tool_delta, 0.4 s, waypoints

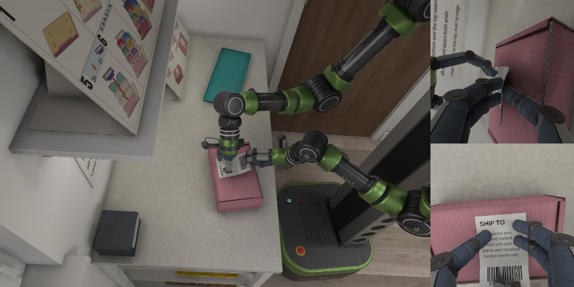R 92 924 534, -3 100 -1, -16 0 99, 28, tips 0 -23 145, 12 22 147, -12 22 146. L 172 917 546, -89 43 16, 45 89 8, 0, tips 0 7 144, 12 -6 146, -12 -5 146. Base. Camera 1823, 6 83 55, 100 -7 0

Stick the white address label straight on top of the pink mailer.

R499500521500500500501t500500500i500500500m500500500 L501499500500500500501t500491496i500508497m500509496 B500499500
